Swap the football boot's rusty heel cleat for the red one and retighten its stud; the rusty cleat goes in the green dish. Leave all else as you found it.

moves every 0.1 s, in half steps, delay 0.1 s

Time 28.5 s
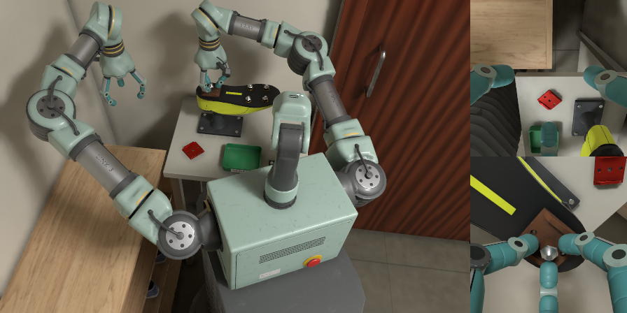C552 R487719486500600500400500504022t500481646i517510646m483510646e553671463 L426705462500600500461500592071t500544646i538478647m462479647e408659395

Rt500504500i496498500m504498500
R504500498t500504500i496498500m504498500
R504500498500478500500t500504500i498499500m504498500
R502500498500432500500t500502500i501500500m504497500
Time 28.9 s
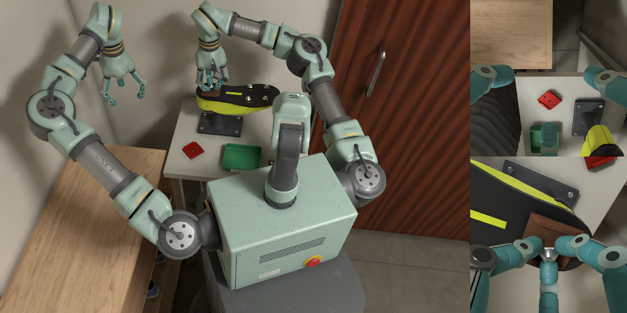C552 R487719486500600500404500527013t500486647i513508647m487508647e553673464 L426705462500600500461500592071t500544646i538478647m462479647e408659395

R502498498500390500500t500508495i488493493m511493493
R502498498500366500500t500517490i477486484m523487484
R502498498500358502500t500521487i473483479m527485479
R504496498500356502500t500523486i471483477m528485477
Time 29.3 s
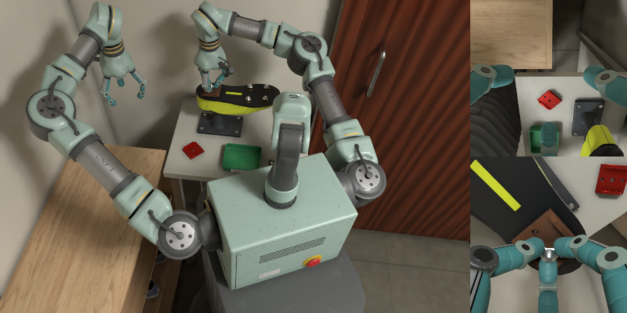C552 R487719486500600500405500470010t500487646i511507646m489506646e553671463 L426705462500600500461500592071t500544646i538478647m462479647e408659395

R504494498500356500500t500524485i471483476m529485476
R504494498500356500500
R504494498500356500500t500523485i471482476
R504494498500356502500
